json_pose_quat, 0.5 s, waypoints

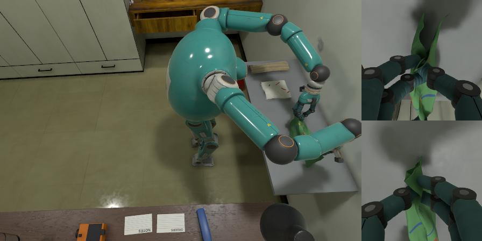R 456 -439 958, 3 0 -100, -100 -2 -3, 0, tips 0 -10 146, 12 1 146, -12 1 147. L 450 -237 959, 0 -31 -95, 100 0 0, 0, tips 0 3 145, 12 -9 146, -12 1 145. Base. Camera -124 -782 1840, -3 53 -85, 100 -2 -5
{"right": {"position": [0.456, -0.439, 0.958], "rotation": [0.011, -0.713, 0.701, -0.012], "gripper": 0.000, "thumb": [0.000, -0.010, 0.146], "index": [0.012, 0.001, 0.146], "middle": [-0.012, 0.001, 0.147]}, "left": {"position": [0.450, -0.237, 0.959], "rotation": [0.110, 0.698, 0.699, -0.111], "gripper": 0.000, "thumb": [0.000, 0.003, 0.145], "index": [0.012, -0.009, 0.146], "middle": [-0.012, 0.001, 0.145]}, "base": [0.000, 0.000, 0.000]}

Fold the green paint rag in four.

{"right": {"position": [0.471, -0.414, 0.978], "rotation": [0.011, -0.714, 0.700, -0.012], "thumb": [0.000, 0.013, 0.133], "index": [0.012, -0.015, 0.137], "middle": [-0.012, -0.017, 0.137]}, "left": {"position": [0.465, -0.212, 0.979], "rotation": [0.109, 0.698, 0.699, -0.111], "thumb": [0.000, -0.004, 0.141], "index": [0.012, -0.004, 0.144], "middle": [-0.012, 0.005, 0.143]}}
